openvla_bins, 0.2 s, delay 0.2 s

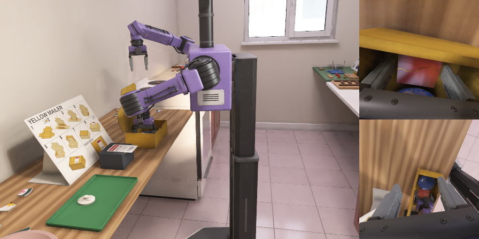R -223 -283 1760, 5 95 30, 98 -10 17, 70. L -174 108 1621, 5 95 30, -97 -2 23, 90. Base. Camera 1439, -5 -95 -30

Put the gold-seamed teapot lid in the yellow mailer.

128 128 128 128 128 128 190 126 104 120 128 128 128 245 128 128 128
